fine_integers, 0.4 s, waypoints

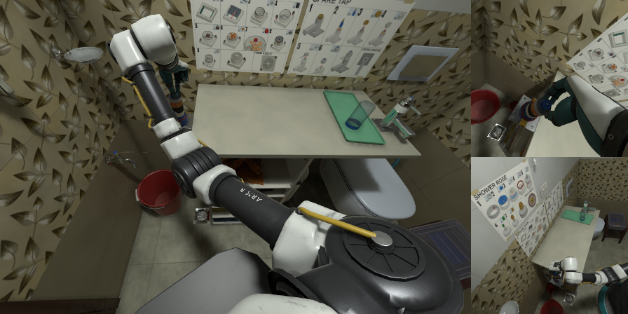R 681 -197 128, 0 0 -100, 87 -50 0, 15, tips 10 32 124, 25 63 125, 5 61 125, -10 43 56, -22 42 51. Base. Head -34 45. Camera 125 -48 474, 48 -39 -78, -55 -83 8
68069,-19702,12820,27212,15680,80,1485,1034,3230,12358,2485,6292,12460,533,6138,12451,-986,4312,5606,-2172,4169,5064,0,0,0,-5939,7866

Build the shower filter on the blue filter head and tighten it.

68220,-19582,13162,27250,15661,90,3110,1208,2217,12364,2431,7191,12463,529,7115,12468,-986,4162,5806,-2172,4119,5314,9,4,-4,-5888,7864
